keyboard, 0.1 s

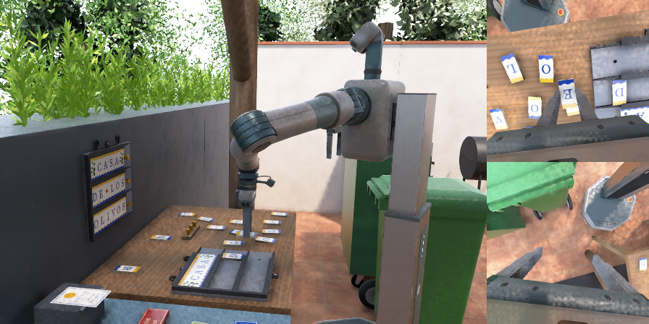R 483 331 2051, 0 100 0, -56 0 -83, 128. L 21 516 1378, 0 100 0, -14 0 -99, 37. Base. Camera 1367, 0 18 98, 100 -1 0

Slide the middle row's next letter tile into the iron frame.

L> a8 f3 s16 x10
